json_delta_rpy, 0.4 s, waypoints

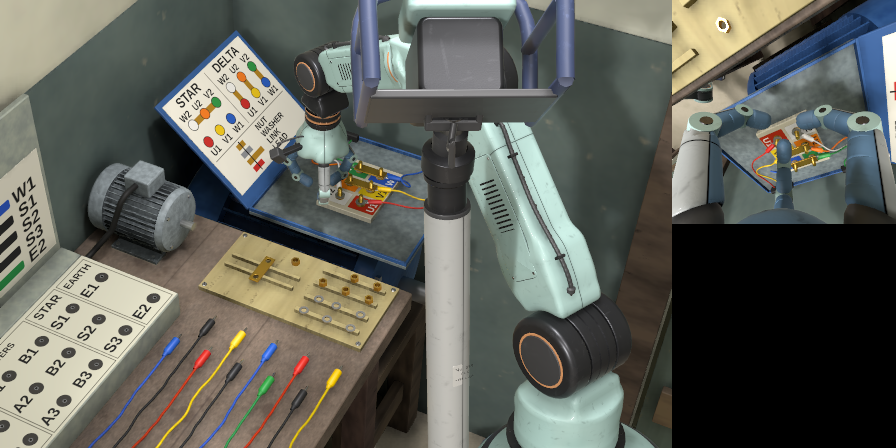R 523 143 77, 1 1 -100, 96 -28 1, 32, tips 0 -24 133, 21 12 133, -21 12 132. Base. Camera -847 685 1344, 68 -28 -67, -37 -93 2

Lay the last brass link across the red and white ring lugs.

{"arm": {"position": {"x": -48.0, "y": 80.0, "z": -2.5}, "rotation": {"roll": -0.3, "pitch": -0.1, "yaw": 24.9}, "thumb": {"thumb_x": 0.0, "thumb_y": 0.6, "thumb_z": -0.5}, "index": {"index_x": -0.4, "index_y": 0.1, "index_z": -0.2}, "middle": {"middle_x": 0.4, "middle_y": -0.6, "middle_z": -0.1}}}
